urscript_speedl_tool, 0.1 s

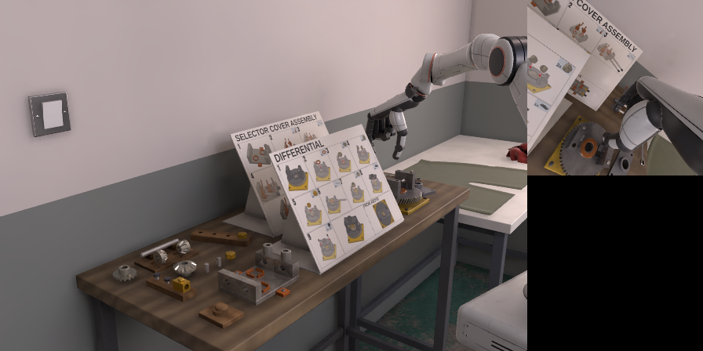R 364 437 1661, -1 100 0, -77 -1 64, 36, tips 21 26 177, 21 106 178, 9 62 105, -14 57 94, -30 55 84. Base. Camera 1457, 0 29 96, 100 2 0

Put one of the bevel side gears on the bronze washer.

speedl(in_tool([0.000, 0.000, 0.000, 0.00, 0.00, 0.00]), a=5)
rq_move(150)
set_thumb([0.000, -0.130, 0.010])
set_index([0.020, 0.130, 0.000])
set_middle([-0.010, 0.020, 0.210])
set_ring([0.000, 0.000, 0.000])
set_little([0.000, 0.000, 0.000])
set_base([0.000, 0.000, 0.00])
